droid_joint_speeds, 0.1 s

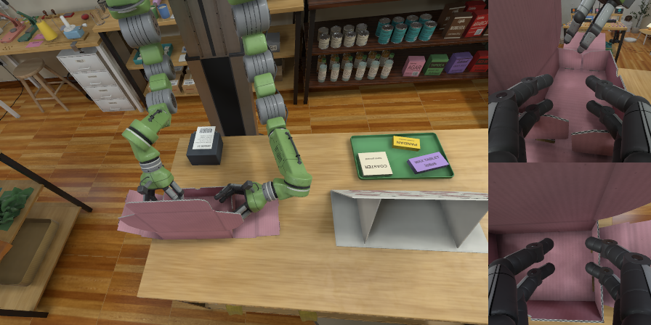R joints -12 4 64 54 34 -111 137, 655 -77 111, 51 8 -86, 4 -100 -8, 38, tips 18 -27 147, 18 27 146, -18 29 146, -18 -28 147. L joints 15 23 29 42 115 -115 40, 638 93 90, 20 -95 -24, -98 -19 -3, 39, tips 18 27 147, 18 -28 147, -18 -30 147, -18 31 147. Torso joints 646. Base. Camera 956 289 829, -54 -15 -83, -5 99 -14

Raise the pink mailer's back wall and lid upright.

[0.80, -0.06, 0.09, 0.06, 0.94, 0.02, -0.27, 0.79, 0.000, 0.052, -0.020, 0.000, -0.084, -0.020, 0.000, -0.079, -0.020, 0.000, 0.085, -0.021, 0.01, 0.00, 0.00, 0.00, 0.00, 0.00, -0.01, 0.72, 0.000, 0.000, 0.000, 0.000, 0.000, 0.000, 0.000, 0.000, 0.000, 0.000, 0.000, 0.000, 0.006, 0.000, 0.000, 0.00]
